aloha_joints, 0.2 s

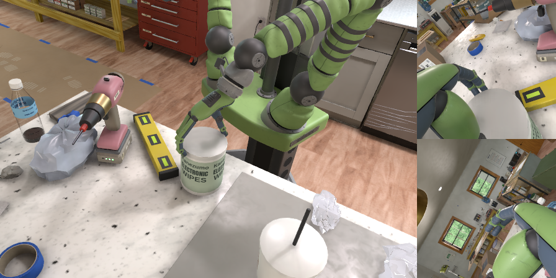R joints -23 -20 1 140 -11 -25 85, 473 -61 409, 41 91 9, 91 -41 0, 118, tips 15 -28 141, 23 110 144, 6 110 144. L joints -40 2 -36 116 -32 30 16, 562 269 149, 0 0 -100, -100 9 0, 118, tips 13 27 141, 24 -105 144, 6 -106 143. Torso joints 401. Camera 999 760 717, -52 -56 -65, -77 64 6
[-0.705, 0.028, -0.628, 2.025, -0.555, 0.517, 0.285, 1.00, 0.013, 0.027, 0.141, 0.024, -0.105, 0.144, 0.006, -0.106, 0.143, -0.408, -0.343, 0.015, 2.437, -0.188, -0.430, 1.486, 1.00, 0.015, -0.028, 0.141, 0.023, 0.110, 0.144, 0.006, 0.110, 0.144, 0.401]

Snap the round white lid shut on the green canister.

[-0.706, 0.027, -0.627, 2.022, -0.553, 0.519, 0.284, 0.87, 0.015, -0.011, 0.149, 0.021, -0.080, 0.144, 0.006, -0.092, 0.144, -0.408, -0.343, 0.015, 2.439, -0.188, -0.433, 1.486, 1.00, 0.015, -0.028, 0.141, 0.023, 0.110, 0.144, 0.006, 0.110, 0.144, 0.402]
